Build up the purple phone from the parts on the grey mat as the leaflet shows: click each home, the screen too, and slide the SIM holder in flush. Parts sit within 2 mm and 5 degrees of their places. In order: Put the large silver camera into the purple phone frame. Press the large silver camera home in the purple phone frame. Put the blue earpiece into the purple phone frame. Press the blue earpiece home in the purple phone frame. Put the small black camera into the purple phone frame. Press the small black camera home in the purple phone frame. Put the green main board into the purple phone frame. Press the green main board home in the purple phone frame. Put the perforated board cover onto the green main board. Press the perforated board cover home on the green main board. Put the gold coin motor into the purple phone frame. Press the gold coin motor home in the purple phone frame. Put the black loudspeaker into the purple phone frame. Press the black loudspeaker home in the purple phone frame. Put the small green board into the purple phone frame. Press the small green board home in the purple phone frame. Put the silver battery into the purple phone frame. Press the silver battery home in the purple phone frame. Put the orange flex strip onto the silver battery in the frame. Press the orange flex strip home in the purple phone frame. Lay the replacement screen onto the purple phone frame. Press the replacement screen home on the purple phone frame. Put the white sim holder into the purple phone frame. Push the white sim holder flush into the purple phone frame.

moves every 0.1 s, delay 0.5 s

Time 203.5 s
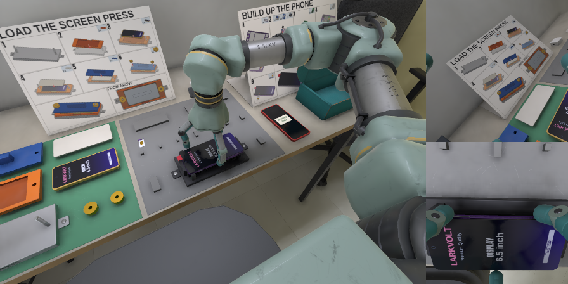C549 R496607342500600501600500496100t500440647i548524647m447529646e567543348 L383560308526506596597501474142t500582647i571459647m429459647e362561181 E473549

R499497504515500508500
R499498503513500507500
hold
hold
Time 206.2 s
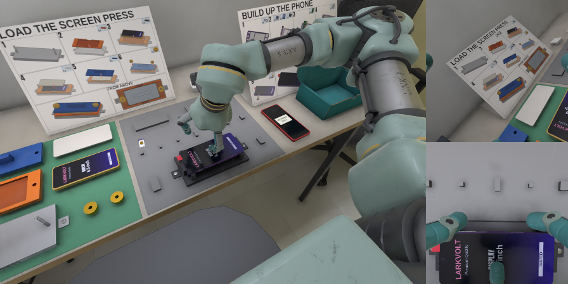C549 R494601347485594530599517498073t500455647i539522646m461522646e571541347 L383560308526506596597501474142t500582647i571459647m429459647e362562181 E473549

R501506500
R501508500m498501501
R500510501
R500511501501500501500m496502503
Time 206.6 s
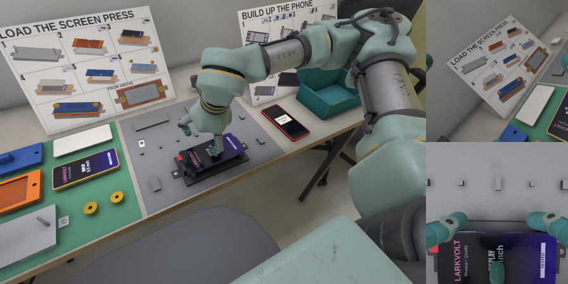C549 R494603347485594530599517498073t500455647i539522646m461522646e571543347 L383560308526506596597501474142t500582647i571459647m429459647e362562181 E473549

R500513502m494502504
Rm492503504
Rm488505505
R501511503m485506505
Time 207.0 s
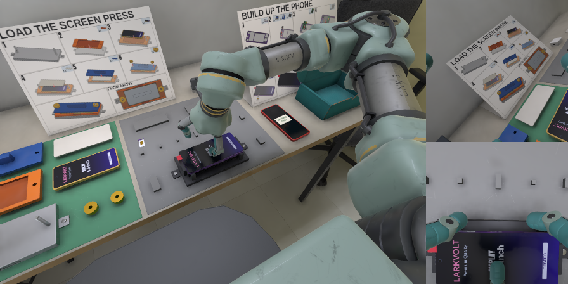C549 R494604347485594530599517498071t500455647i539522646m464521645e571543347 L383560308526506596597501474142t500582647i571459647m429459647e362562181 E473549

Rm483507505
Rm481508506
Rm480509506
R501509503m478510506
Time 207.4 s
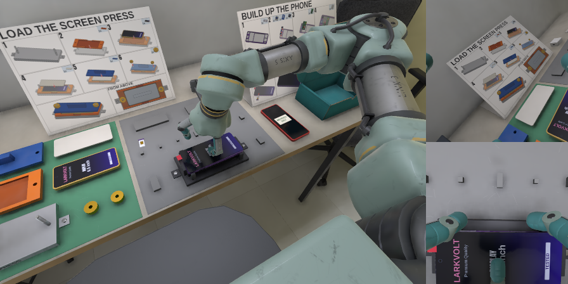C549 R494605347484594529599517498067t500455647i539522646m470519644e570544348 L383560308526506596597501474142t500582647i571459647m429459647e362562182 E473549

R501504503m476510505
R501499502m475511505
R501495501m474511503
R499493498m475511502
R495495494m476510500
R491498492
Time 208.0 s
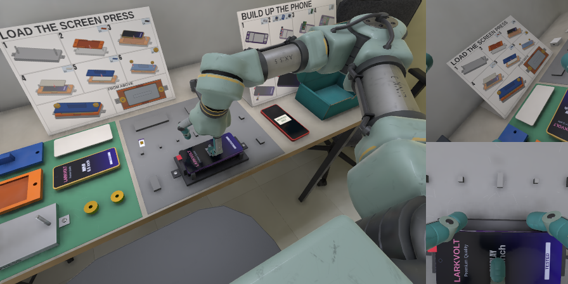C549 R493605347484594529599517498068t500455647i539522646m469519645e570544348 L382560308526506597597501474142t500582647i571459647m429459647e362562182 E473549

R492500493m487505498
Rm492502499
Rm497500499
R501502499m500498499
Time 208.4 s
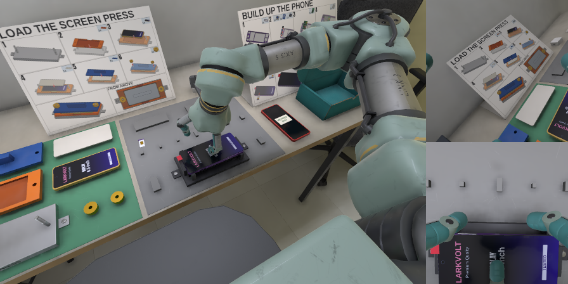C549 R493602347484594530599517498077t500455647i539522646m456524649e570542347 L383560308526506596597501474142t500582647i571459647m429459647e362562181 E473549

Rm503497499
Rm505495500
Rm507495500
R501503500m508495500
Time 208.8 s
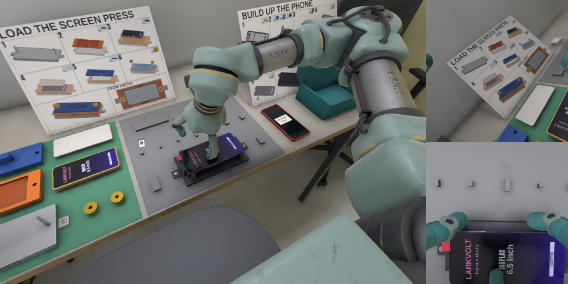C549 R491602345484594530599517498084t500455647i539522646m448530648e567542348 L383560308526506596597501474142t500582647i571459647m429459647e362562181 E473549

R501507500m507496499
R501511499m506498500
R501513499m504500500
R501514500
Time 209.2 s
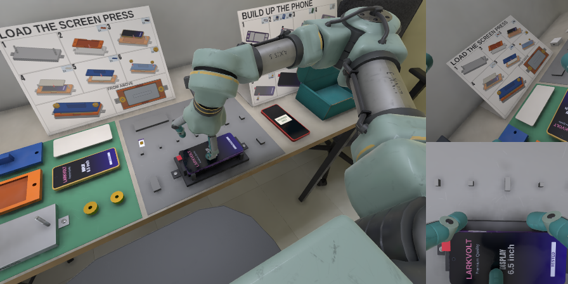C549 R491602345484594530599517498081t500455647i539522646m451526647e567542348 L383560308526506596597501474142t500582647i571459647m429459647e362562181 E473549

R501514502
R501513503m495504503
Rm491506505
R501511502m488508506
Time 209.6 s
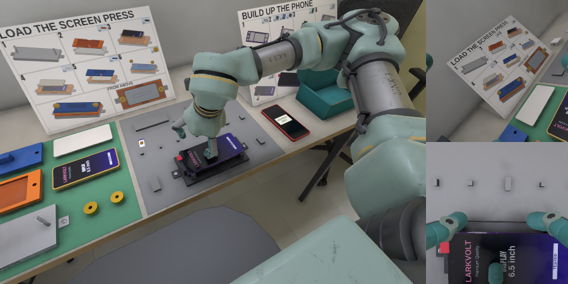C549 R490604345484594530598517498072t500455647i539522646m462521645e567543348 L383559308526506596597501474142t500582647i571459647m429459647e362562181 E473549

Rm485509507
R501511503m482511507
R501512503m479512507
Rm477513507
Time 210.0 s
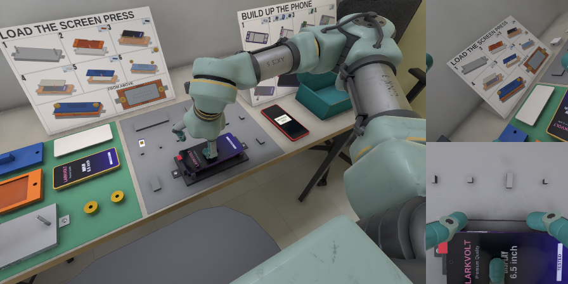C549 R490606345484594529599517498066t500455647i539522646m471517642e566544349 L383560308526506596597501474142t500582647i571459647m429459647e362562182 E473549

Rm475515507
Rm472516506
Rm471516506
Rm470516505
Rm469517504
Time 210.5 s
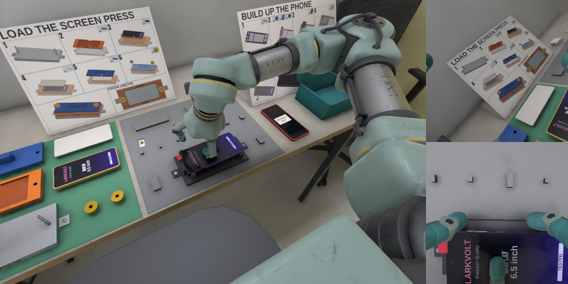C549 R490606345484594529599517498066t500455647i539522646m471517643e566545349 L382560308526506597597501474142t500582647i571459647m429459647e362562182 E473549

R501513503t500504495i495497495m486507499
R497506503501503501500t500509491i489494486m501499490
R491499504499508502500t500512488i489494488m504497490
R478494507496516503500t500512491i491495492m507495494
R466494508492524504500t500508494i491495497m509494497
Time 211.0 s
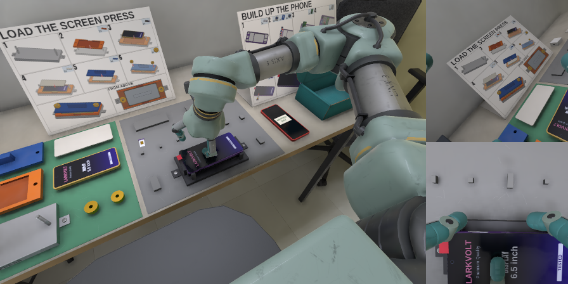C549 R490605345484594529599517498067t500455647i539522646m470518644e566544349 L382560308526506597597501474142t500582647i571459647m429459647e362562182 E473549

R457499509489531504500
R451504511487535504500t500503499
R449507512487537503500t500505500
R449509512487537502500t500496501i498498499m503498498
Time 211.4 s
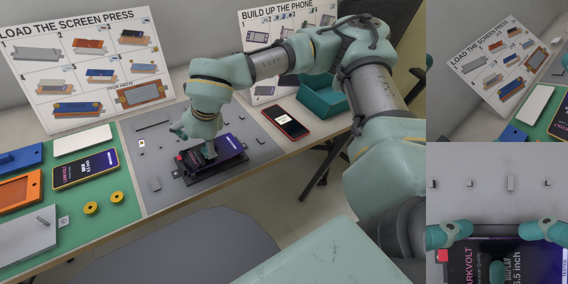C549 R488606346485595528598518491046t500468635i527516634m474515634e563545348 L383560308526506596597501474142t500582647i571459647m429459647e362562181 E473549

R449510512488537501500t500506496i488493493m512493493
R450511512489537500500t500503499i497498499m503498499
R453511511490536499500t500511496i492496496m508496496
R457512511492533499500t500500501i504502503m496503503
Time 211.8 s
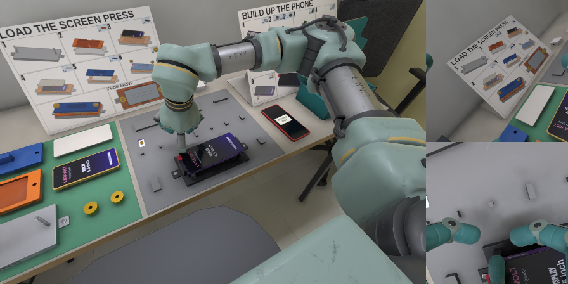C549 R473607349491598519587517454032t500474633i520512632m480511633e548548351 L383560308525506597597501474142t500582647i571459647m429459647e362561181 E473549

R464511509493528499500t500499502i506503503m494504503
R471511507495522499500
R482507504497513499500
Ri501501501
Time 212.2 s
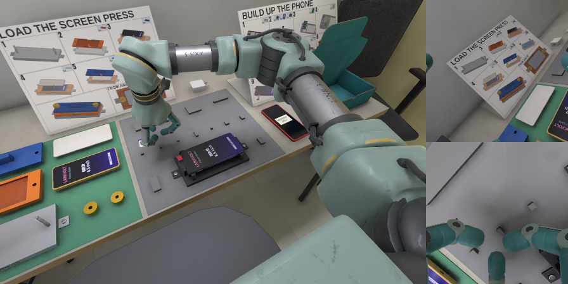C549 R456611353497600508560509421019t500479631i514508629m487507629e529553349 L383560307525506597597501474142t500582647i571459647m429459647e362561180 E473549

R499501500500502500500
hold
hold
hold
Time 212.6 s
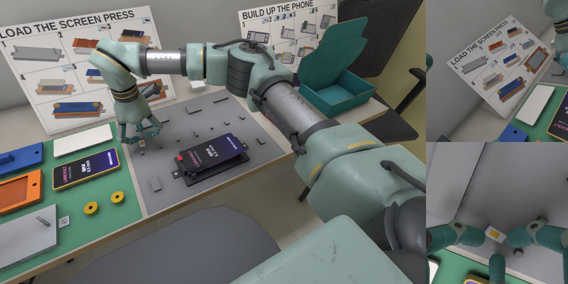C549 R446615356500600502537501407027t500478633i519510632m482511632e516556346 L383560307526506596597501474142t500582647i571459647m429459647e363561180 E473549

R500492499499495503500t500492500i507504500m493504500
R498486498498490507500t500488504i515508508m485508508
R497482496497484511500t500483512i519511514m482510514
R496483495497480514500t500485513i514508512m486508513
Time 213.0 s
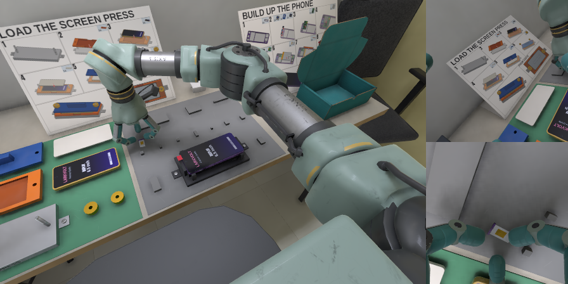C549 R445615356500600501535501406028t500478633i519511633m481511632e515557346 L383560307526506596597501474142t500582647i571459647m429459647e363561180 E473549

R495486494497477516500t500491508
R494488494497476517500
R495491494498477516500
R496493494499480515500
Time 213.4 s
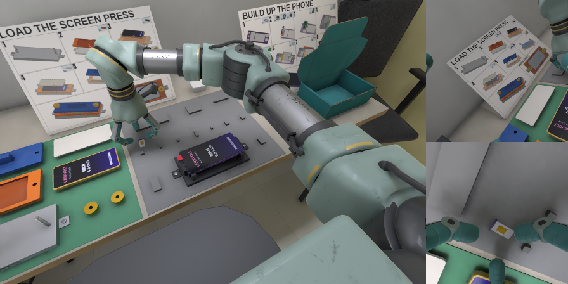C549 R444612356495600500543502410055t500466638i532518640m468518640e518556346 L383560307526506596597501474142t500582647i571459647m429459647e363561180 E473549

R497497495500484512500t500498500
R498499497500488510500
R499500498
hold
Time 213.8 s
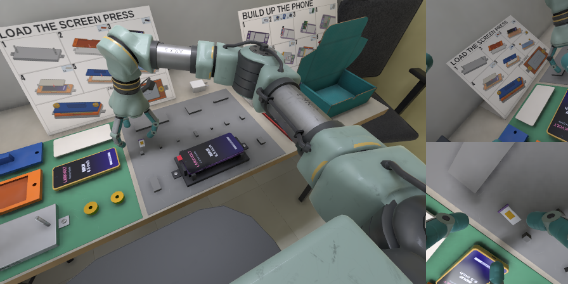C549 R442608354478597493564509423072t500457646i539522646m461522647e524559348 L383560307526506596597501474142t500582647i571459647m429459647e363561180 E473549

hold
hold
R501505499
R501510499
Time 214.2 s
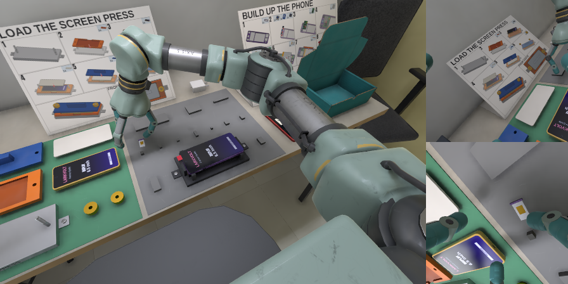C549 R440608352468594489573517434073t500456646i539522646m461522647e528562349 L383560307526506596597501474142t500582647i571459647m429459647e362561181 E473549

R501515498
R500515498e496513498
R497511497e495513497
R494506496e490509497
R491501495
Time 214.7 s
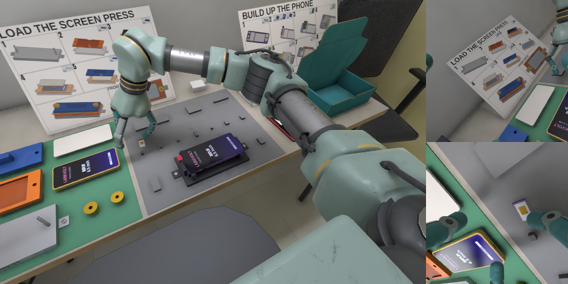C549 R440609352468594488573517434074t500455646i539522646m461522647e528563349 L383560307526506596597501474142t500582647i571459647m429459647e363561181 E473549

R490501495
R489500495
R490500496i501501500
R492500496
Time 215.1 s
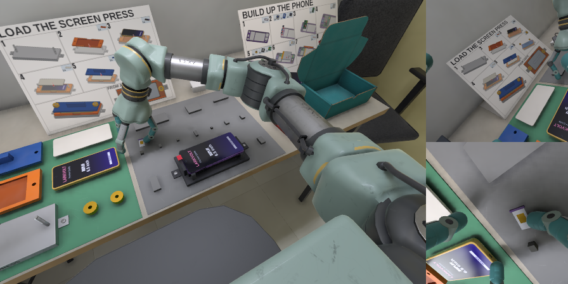C549 R439613352468594488573517434073t500455646i539522646m461522647e527566348 L383559307526506596597501474142t500582647i571459647m429459647e362561180 E473549

Ri501501501
hold
hold
hold
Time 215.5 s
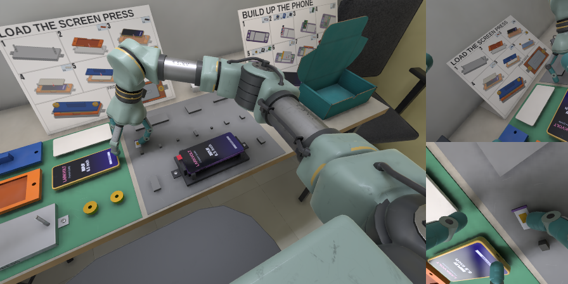C549 R435613350468594488574517434073t500455646i538522646m461522647e523566347 L383559308526506596597501474142t500582647i571459647m429459647e362561181 E473549

R503497500502495498500t500505495i497498497m504498495
R505494500505491496500t500509492i490494488m511494486
R507492501508485493500t500512487i489494486
R509492501509482490500t500512491i490494490m509495491
R511495501510479488500i491495496m509495497
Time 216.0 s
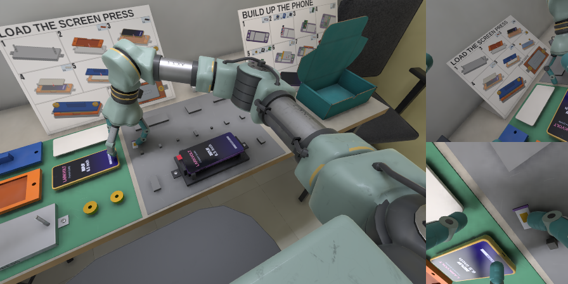C549 R434613350468594489574517434074t500455646i539523646m461522647e522566347 L383559308526506596597501474142t500582647i571459647m429459647e362561181 E473549

R512497502510477487500t500504498i492495499m508495499
R512499502509477487500t500502499i495497499m505497499
R511499502507479488500t500504500i497498500m503498500
R509500501505482489500t500503501i499500500m501500500
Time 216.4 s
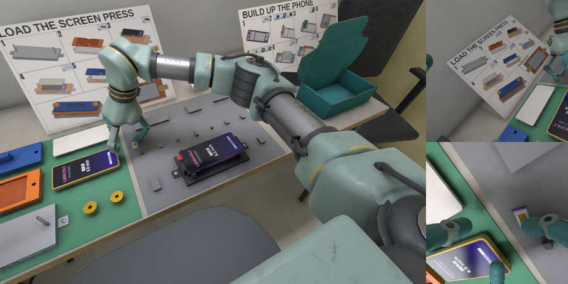C549 R435612350474596491581516443050t500467636i528516635m472516635e520561347 L383559307526506596597501474142t500582647i571459647m429459647e363561180 E473549

R507500501504486491500t500503497i492496496m508496496
R505500500503491494500t500503500i499500500m501500500
Rt500504498i495497498m505497498
Rt500501501i503501502m497501502
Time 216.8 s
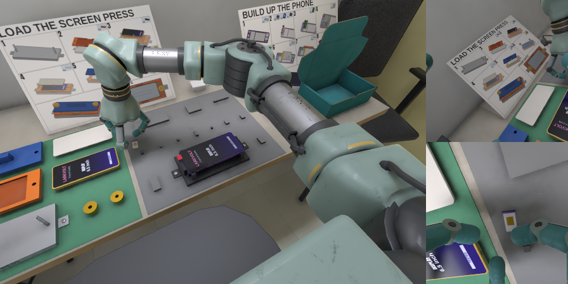C549 R439611351490599497594509467034t500473633i520512632m480512633e515553346 L383559307526506596597501474142t500582647i571459647m429459647e363561181 E473549

hold
hold
R502505500500502500500
R502511500500503500500
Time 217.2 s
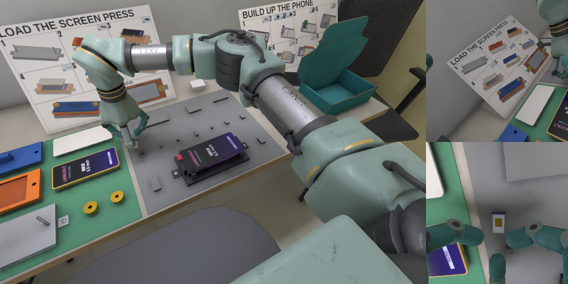C549 R441612351499600500598501482025t500477632i517510631m484510631e512550345 L383559307526506596597501474142t500582647i571459647m429459647e363561181 E473549

R502518500
R502519500
R502518499
R502513499
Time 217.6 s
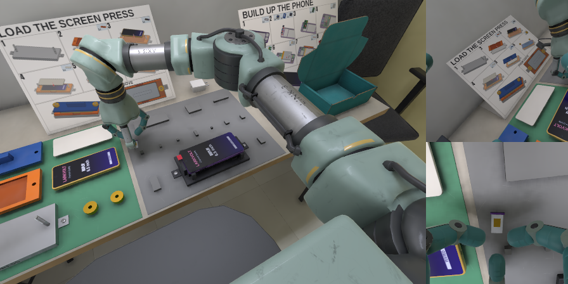C549 R441612351500600500598500483027t500478632i519510632m482510633e512550345 L383559307526506596597501474142t500582647i571459647m429459647e363561181 E473549

R501507499
hold
hold
hold
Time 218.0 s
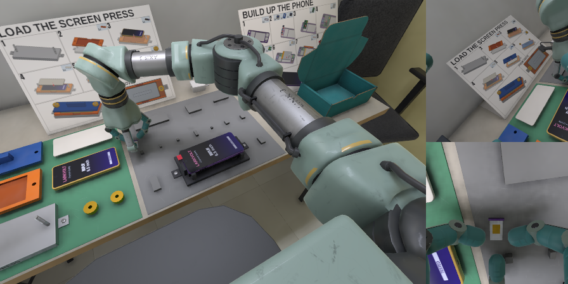C549 R442617352500600500598500480027t500478632i519511633m481511633e512554345 L383559307526506596597501474142t500582647i571459647m429459647e363561181 E473549

Rt500505500i496498500m504498500
hold
Rt500505500i496498500m504497500
Rt500504500i496498500m504497500
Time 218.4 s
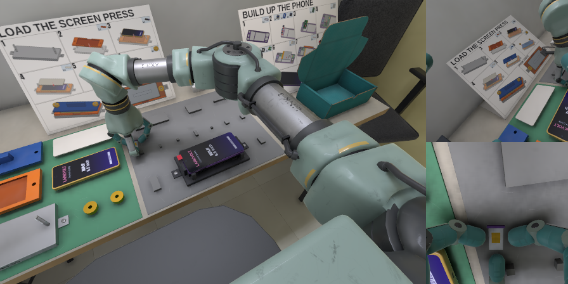C549 R442620352500600500598500480027t500478632i519511633m482511633e512555345 L383559307526506596597501474142t500582647i571459647m429459647e363561181 E473549

Rt500503500i496498500m504497500
Rt500499500i499500500m504498500
Rt500500499i499499499m501500499
Rt500502498i496497497m503499497
Rt500504497i494496496m504498496
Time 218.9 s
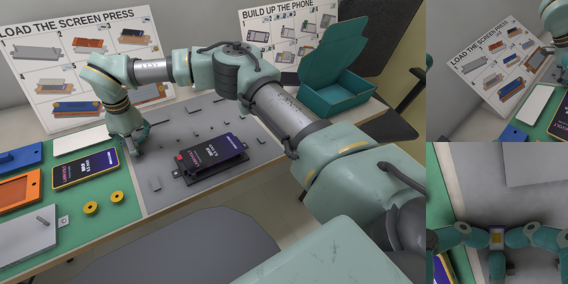C549 R442620352500600500598500480017t500484632i515508633m486508633e512555344 L383559307526506596597501474142t500582647i571459647m429459647e363561181 E473549

Rt500504498
hold
hold
R501494500499501500500
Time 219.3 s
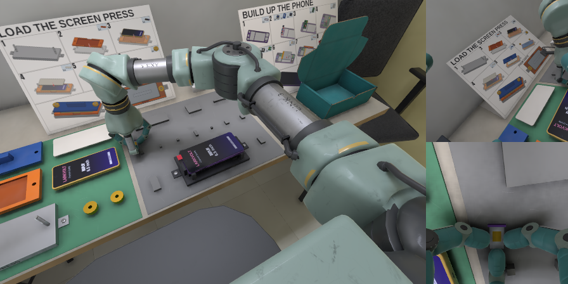C549 R442620352500600500598500480015t500483632i514508633m488507632e512555344 L383559307526506596597501474142t500582647i571459647m429459647e363561181 E473549

R501489500499503500500m504498498
R501488500500508500500
R501490499500514500500
R501494499500520500500
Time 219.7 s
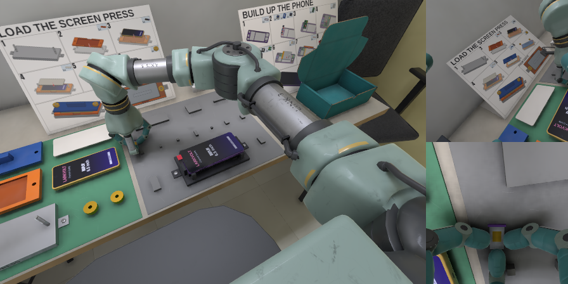C549 R442620352500600500598500480015t500483632i513509633m489507632e512555345 L383559307526506596597501474142t500582647i571459647m429459647e363561181 E473549

R501496499500525500500
R500498500500526500500
R500499499500526500500
R501501499500523500500
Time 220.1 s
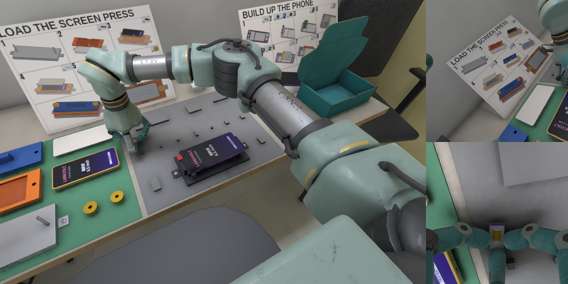C549 R442618352500600500596500473014t500483633i513509632m489506631e512553344 L383559307526506596597501474142t500582647i571459647m429459647e363561181 E473549

R501503499500519500500
R501505499500513501500
R501507500
R501506499t500505497i496495496
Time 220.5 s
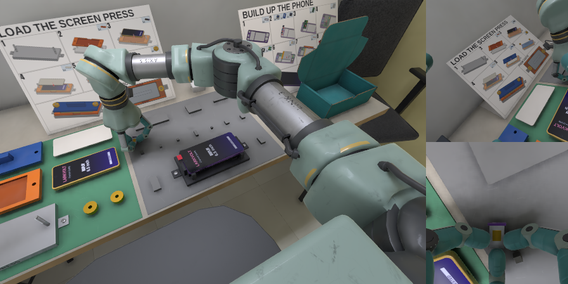C549 R441617352500600500585500448014t500483633i513509632m489506631e511554344 L383559307526506596597501474142t500582647i571459647m429459647e363561181 E473549

hold
hold
hold
Rm502498499
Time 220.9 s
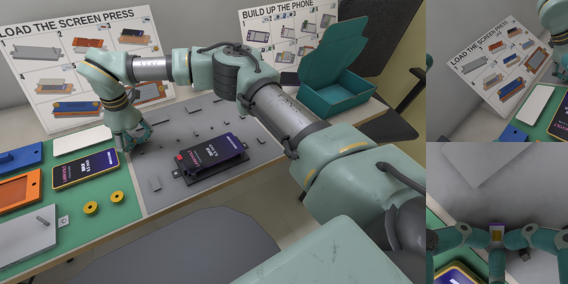C549 R441619352500600500575500434014t500483633i513509632m489506631e512556344 L383559307526506596597501474142t500582647i571459647m429459647e363561181 E473549

hold
Rt500502498i498497498m501499499
Rt500501500i500500501m500500499
Rt500498500i501501500m499501500
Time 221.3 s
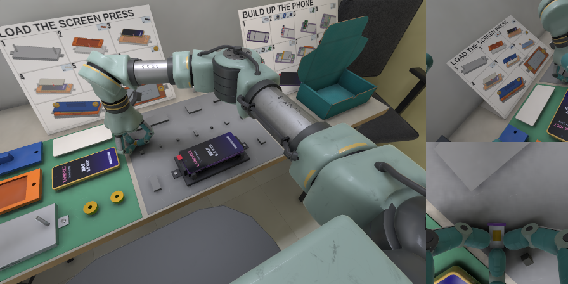C549 R441620351500600500574500433014t500483633i513509632m490506631e512557344 L383559307526506596597501474142t500582647i571459647m429459647e363561181 E473549

Rt500497500i503502500m497502500
Rt500495500i504502500m495503501
Rt500496500i505502500m493504501
hold
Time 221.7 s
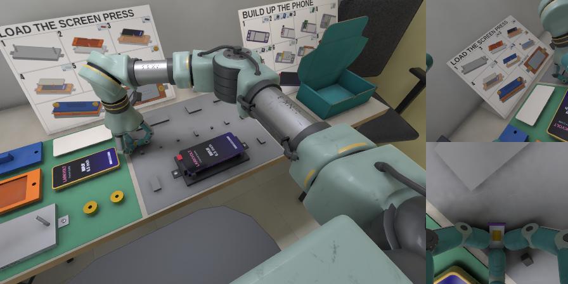C549 R441620351500600500574500433014t500483632i513509632m490506631e512557344 L383559307526506596597501474142t500582647i571459647m429459647e363561181 E473549

hold
hold
Rm499501500
R501497500
